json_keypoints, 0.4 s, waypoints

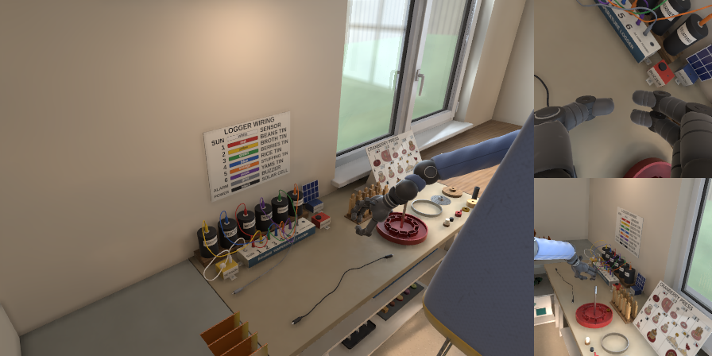R 701 -234 123, 55 29 -78, 76 -56 33, 23, tips 0 -24 158, 15 22 160, -15 22 160. Base. Camera -91 650 937, 76 -45 -46, -52 -85 -3
{"arm": {"points": [634.2, -269.0, 216.3, 684.5, -222.2, 115.6, 717.2, -246.0, 130.0], "thumb": [0.0, -23.6, 158.3], "index": [15.2, 21.9, 160.1], "middle": [-15.2, 21.8, 159.8]}, "base": [0.0, 0.0, 0.000]}

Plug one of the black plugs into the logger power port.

{"arm": {"points": [600.1, -295.2, 228.6, 609.5, -278.3, 108.2, 650.0, -289.5, 117.5], "index": [15.2, 22.3, 159.9]}, "base": [0.0, -0.1, -0.001]}
